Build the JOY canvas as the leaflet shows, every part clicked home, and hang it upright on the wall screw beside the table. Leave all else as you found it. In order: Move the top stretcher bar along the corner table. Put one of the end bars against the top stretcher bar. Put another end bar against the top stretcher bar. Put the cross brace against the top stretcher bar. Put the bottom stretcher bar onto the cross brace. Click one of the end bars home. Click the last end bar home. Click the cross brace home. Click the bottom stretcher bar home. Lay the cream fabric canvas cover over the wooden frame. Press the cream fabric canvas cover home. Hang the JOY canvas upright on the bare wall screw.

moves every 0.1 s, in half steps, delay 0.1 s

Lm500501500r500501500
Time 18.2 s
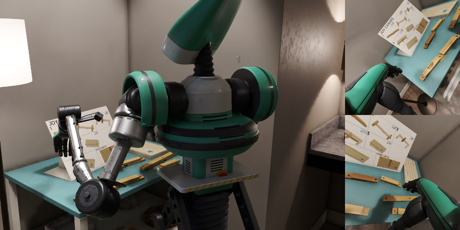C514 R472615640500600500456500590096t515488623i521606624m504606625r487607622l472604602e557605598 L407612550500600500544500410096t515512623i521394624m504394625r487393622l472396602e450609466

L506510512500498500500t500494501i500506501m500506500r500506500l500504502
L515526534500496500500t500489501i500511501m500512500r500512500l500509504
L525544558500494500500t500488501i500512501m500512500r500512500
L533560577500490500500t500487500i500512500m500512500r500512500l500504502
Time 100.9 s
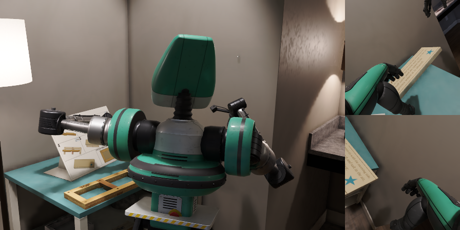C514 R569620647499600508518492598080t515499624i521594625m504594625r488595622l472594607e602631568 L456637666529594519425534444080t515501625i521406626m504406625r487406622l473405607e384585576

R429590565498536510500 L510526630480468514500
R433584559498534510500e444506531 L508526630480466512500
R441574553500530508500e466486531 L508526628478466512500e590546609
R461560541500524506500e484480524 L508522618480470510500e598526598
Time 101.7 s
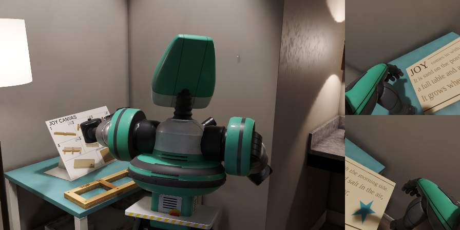C514 R546651668490599506555500583080t515499624i521594625m504594625r488595622l472594607e585632578 L458649715512599496453502412080t515501625i521406626m504406625r487406622l473405607e415604616

R500498498500500500500 L500504510
hold
hold
R498522502 L500524500
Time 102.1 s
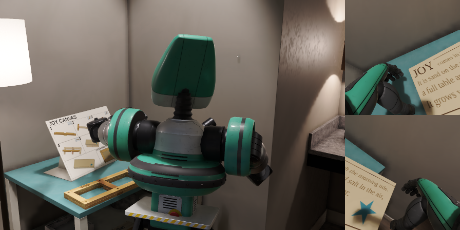C514 R546651668490599507555500583080t515499624i521594625m504594625r488595622l472594607e585633578 L458651718511599495456500410080t515501625i521406626m504406625r487406622l473405607e420604619

R498544504 L500550498
R496552504 L502558498
R494542502 L504544498
R492526504 L508526496
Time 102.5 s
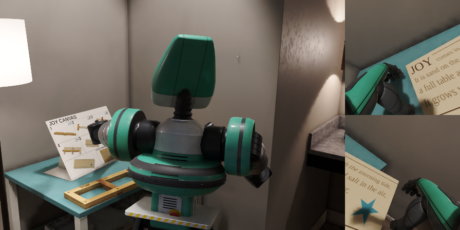C514 R546658668490599506555500583080t515499624i521594625m504594625r488595622l472594607e584635576 L458658718510599495456500410080t515501625i521406626m504406625r487406622l473405607e420607619

R488512506 L512512492
R484504508 L516504490
R482500508 L516502488
R484500508 L516500490
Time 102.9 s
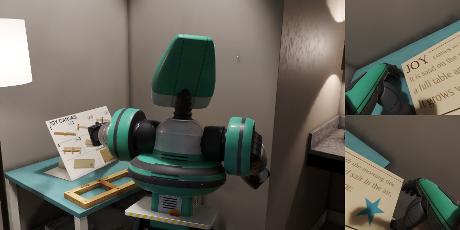C514 R544661670490599507555500583080t515499624i521594625m504594625r488595622l472594607e582636577 L461662717510599495456500410080t515501625i521406626m504406625r487406622l473405607e420609618

R486498508 L516498490t501501500
R488498506 Lt503496501i501503501m500501500
Rt506500501 Lt504491501i502505501m500503500
Rt508500501i503500500 L512500496t505488501i503507501m500504500
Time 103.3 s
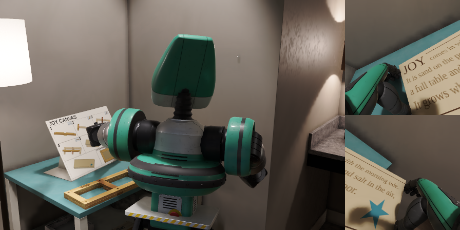C514 R542662671490599506556500583080t510500624i518594625m504594625r488595622l472594607e580635578 L462662716510599496457500410079t510500625i518406625m504406625r487406622l473405607e419609617

Rt509500501 Lt505487501i503508501
R492494502t510500500i504500500 L512496496t505492501i503506501m500501500
R490474502t511500500 L512476496t505497500i503504500m500499500
R492450504502496502500t512500500i504500500 L510452492t505501500i503503500m500498500
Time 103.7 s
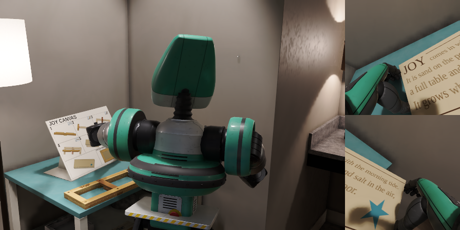C514 R542661671490599506556500583080t510499624i519594625m504594625r488595622l472594607e580635578 L462662716510599495457500410070t510493625i518407626m504410625r487406622l473405607e419609617

R494428508502488502500i505500501e508472518 L502430474500494498500t505502500i503502500
R498422512502480502500t512500501e514464522 L493424450498482498500t505503500m500498500
R500428518502470500500t513500501 L485432428498474498500t505503500i504501501
R498442524500464502500i504500500 L481446414498468498500t506504500e421462439
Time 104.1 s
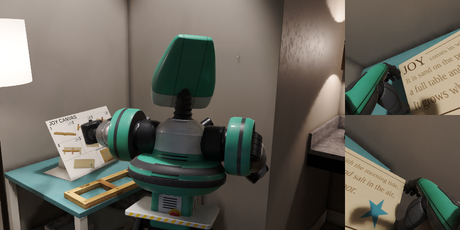C514 R543650672490599506550500587080t512500624i520594626m504594625r488595622l472594607e582630581 L460650712510599496463500407072t509494625i517407625m504408625r487406622l473405607e412604614

R496452528500460502500t513500500 L483456406500466498500t506504500m500499500
R494454528502460502500t513500500 L487460406498466498500i504500500
R490460524502464502500t513500500i504500500 L493466412498470498500t506504500
R486464522502470502500t513500500 L497468424498474498500
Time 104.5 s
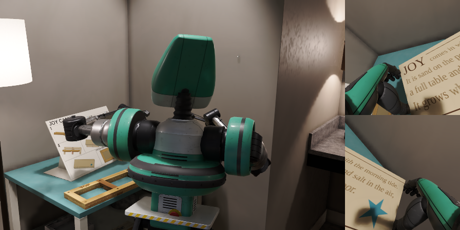C514 R544641676489599503529500596080t513499624i521594626m504594625r488595622l472594607e585624583 L454641697511599500485501401074t509495624i517407625m504407625r487406622l473405607e397597600

R484472518502476502500 L501474440498480498500
R484476514502482502500 L505480456498486498500
R486486508500488502500t513501500 L510488474498492500500
Ri502500499
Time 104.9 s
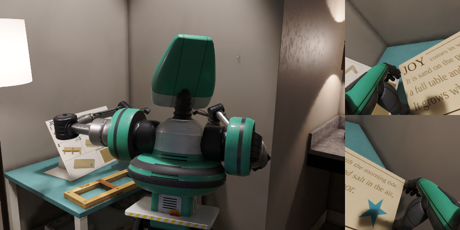C514 R544635681489599501509500600080t515499624i522594626m504594625r488595622l472594607e584620586 L451635683511599502505501400074t509496624i517407625m504407625r487406622l473405607e391593592

hold
R488496498502500502500 L512498498t506504500m500499500
Ri501500500 L512498498500504498500
hold
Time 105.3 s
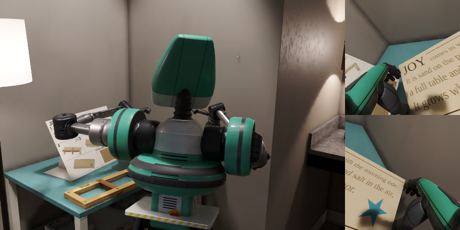C514 R544634681488599500507501600080t515499624i522594625m504594625r488595622l472594607e584619586 L451635681511599501507500400074t509496624i517407625m504407625r487406622l473405607e391593592

Ri501501501
hold
B499498505
B497495515
B496491527
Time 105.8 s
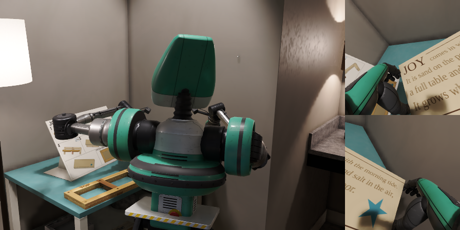C514 R543634681488599501506500600080t515499624i521594626m504594625r488595622l472594607e584620586 L451635681511599501507500400074t509496624i517407625m504406625r487406622l473405607e391593591

B494488537
Ri501500500 L512496496 B493484548
B491481557
R488496496 B491478566
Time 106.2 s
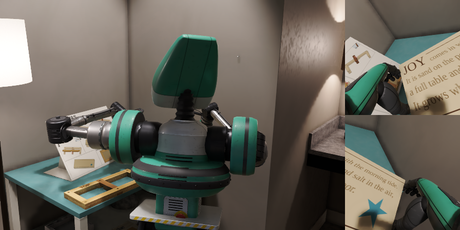C514 R534634681488599500498500600080t515499624i521594626m504594625r488595622l472594607e582620591 L442635674511599502515500401074t509496624i517407625m504406625r487406622l473405607e389593576

B490476572
B489474578
B488473581
B488472583
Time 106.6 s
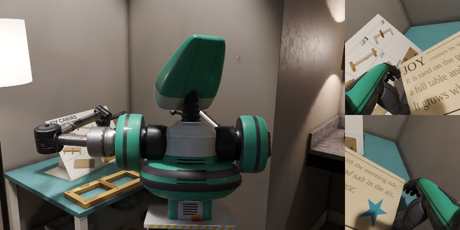C514 R508634677489599497476500597080t515499624i521594626m504594625r488595622l472594607e575620598 L419635649510599504537500407074t509496624i517407625m504406625r487406622l473405607e389593546

Rt512502501 B488471584
B488472583
Ri501501499 B489473580
Rt513502500 B490474576
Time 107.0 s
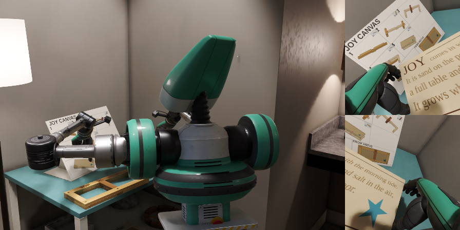C514 R482634666490599495454500589080t515499625i521594626m504594625r488595622l472594607e566620606 L402635618509599507558501418074t509496624i517407625m504406625r487406622l473405607e397593510

Rt504503500i500499500m500499500 B490476570
Rt502508501i500496501m500498500 B491479562
Rt502509501i501495501m500497500 B492482553
Rt503506501i502496501m500499500 B493486544
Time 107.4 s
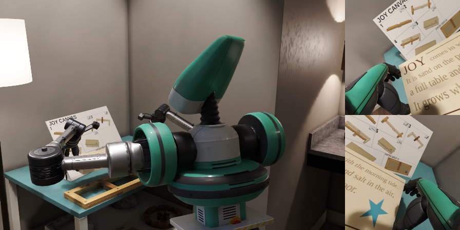C514 R464634654491599493439500579079t513500624i520594625m504594625r488595622l472594607e556619610 L395635593507599509571501430074t510496624i517407625m504406625r487406622l473405607e410593483

Rt504503501i502497501 B495489534
Rt505501500m500501500 B497493523
Rt505500500i502498500 B498496511
Rt505501500i502497500
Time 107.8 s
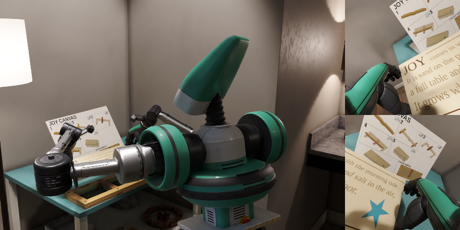C514 R453634643492599492430500571077t510502625i519595625m504592625r488595622l472594607e551619612 L392635575506599509579501439075t511496624i518407625m504406625r487406622l473405607e419593470

Rt505501501i502498500m500501500
hold
Rt506501501i503499501
Rt506500500
Rt506502500
Rt505505501i502497500m500499500
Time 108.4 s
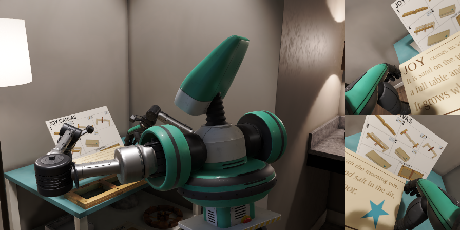C514 R453634643492599491430500571078t510501624i518594626m504593625r488595622l472594607e551619612 L392635574506599509580501440075t511496624i518407625m504406625r487406622l473405607e420593470

Rt505503501
Rt505502501i502498500m499500500
Rt506501501m500501500
R496504492t506500501i503499501 L508506506
R496522492t506500500 L508522506
R496542492t506501500 L508542506
R496554492t506505501i503496500m500499500 L508554506
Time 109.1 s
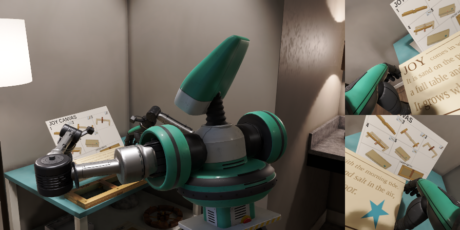C514 R453635643491599492430500571078t509501624i518594625m504593625r488595622l472594607e551620611 L392636574506599509580501440075t511496624i518407625m504406625r487406622l473405607e420593470

R496554492 L508556508
R496548492t506503501i503498500 L508548508
R496534492t506502501 L508534508
Rt505501501m500501500 L508516506
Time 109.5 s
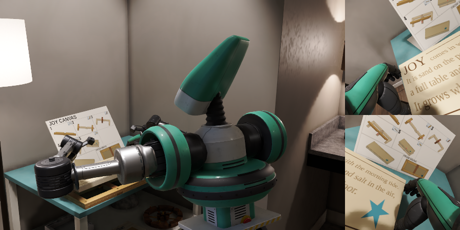C514 R453647643492599491430500571077t509502624i518594625m504593625r488595622l472594607e553625610 L392648574506599509580500440075t511496624i518407625m504406625r487406622l473405607e420595470

R494502492t506500501i503499501
R494498492t506500500
Rt506501500i503498500
R502500488498498500500t506506501i502496501m500499500 L514500502500502498500
R516506476496498500500t506507501i502496501 L528500490496502496500
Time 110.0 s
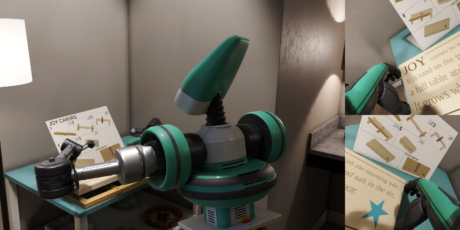C514 R453649643492599491430500571078t509501624i518595625m504594625r488595622l472594607e554626609 L392650574506599509580501440075t511496624i518407625m504406625r487406622l473405607e420595470

R527514466492498498500t506504501 L540504481492502494500
R527522466488498496500t505502500i503497500 L540508481490502494500
R520526474488500496500t506500500m500501500 L532514487490502494500
R506526482i503498500 L518518498
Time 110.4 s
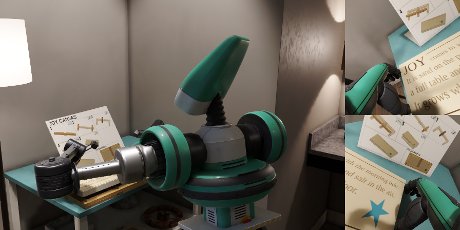C514 R458652639494599487430505571077t509502624i518595625m504593625r488595622l472594607e558630609 L398651570509600505580496440075t511496624i518407625m504406625r487406622l473405607e420594468

R498520486t506500501 L510518502
R496508486 L508510500
R496500482t506500501i502499501 L508502496
R496498480 L508498494
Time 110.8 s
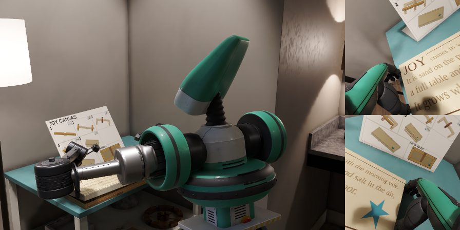C514 R460656638495599484430508571078t509501624i519594625m504594625r488595622l472594607e559632608 L399654569510599502580493440075t510496624i518407625m504406625r487406622l473405607e421594468

R496498482502498502500 L508502496502502500500
R496498484504498504500t506501501 L508506498506502500500
R496496484506498504500t506504501i503497500m500499500 L508510500508502502500
R496496486510498506500t506505501i503496500 L508512500510502504500
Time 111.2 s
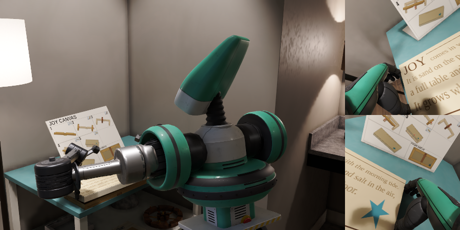C514 R460657636495599485430507571078t509501624i518595626m504594625r488595622l472594607e560633608 L399655567509600503580494440075t511496624i518407625m504406625r487406622l473405607e421593466

R496498486510498506500t506506501 L510512502510502504500
R496506488t506504501 L510512502
R496508490t506502501i503497501 L508512504
R494512492t506501500i503498501m500501500 L506514506
